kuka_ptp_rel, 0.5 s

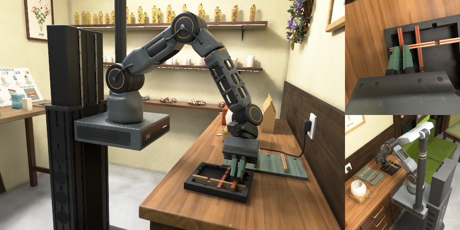R joints 8 50 98 117 -49 137, 518 -193 863, -4 -68 -74, -100 7 -1, 7. Torso joints 531. Base. Camera 558 -862 1156, -32 93 -20, 94 34 3

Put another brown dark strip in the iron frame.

PTP_REL {A1 0.03, A2 1.14, A3 -0.51, A4 -0.49, A5 0.29, A6 0.72}
GRIP(0.0)
